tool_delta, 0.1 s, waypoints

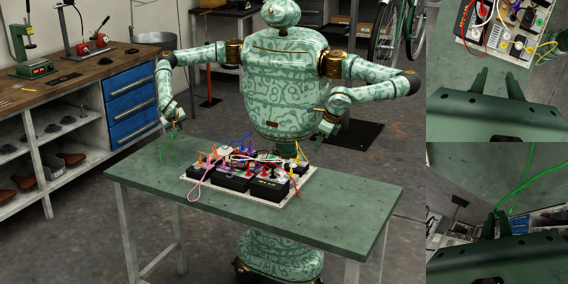R -203 909 2055, 13 77 62, -91 35 -24, 11. L 354 820 1638, -32 94 15, 43 0 90, 40. Base. Camera 1877, -2 43 90, 100 5 0

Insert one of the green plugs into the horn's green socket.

R549460465501517478489 L463490449504486489500 B500500500
